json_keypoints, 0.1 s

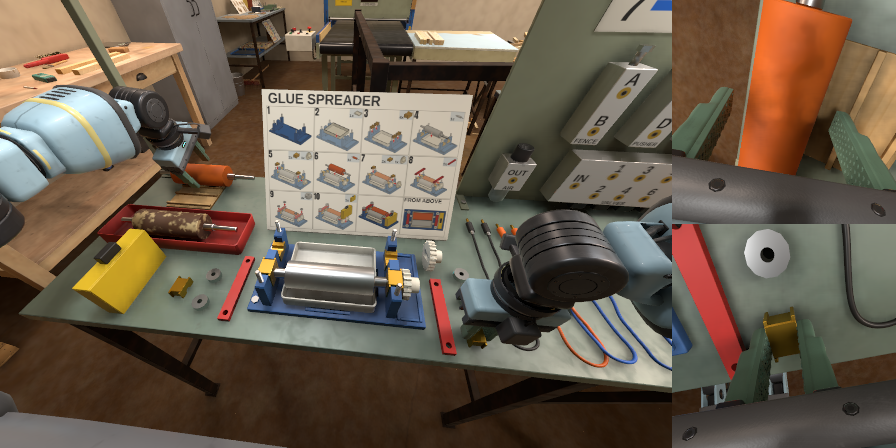R 378 -207 22, 1 -1 -100, 0 -100 1, 22. L 732 437 55, 38 1 -93, -93 1 -38, 78. Base. Head 6 46. Camera 206 8 428, 69 7 -72, 10 -100 0
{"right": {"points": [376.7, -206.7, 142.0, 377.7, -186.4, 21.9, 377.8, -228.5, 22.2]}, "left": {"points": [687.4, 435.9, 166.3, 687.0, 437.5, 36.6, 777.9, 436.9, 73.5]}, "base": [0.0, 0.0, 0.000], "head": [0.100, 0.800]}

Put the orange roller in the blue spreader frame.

{"right": {"points": [376.7, -206.7, 142.0, 377.7, -197.4, 22.0, 377.7, -217.4, 22.1]}, "left": {"points": [690.2, 435.1, 159.2, 690.1, 436.8, 29.5, 780.9, 436.2, 66.6]}}
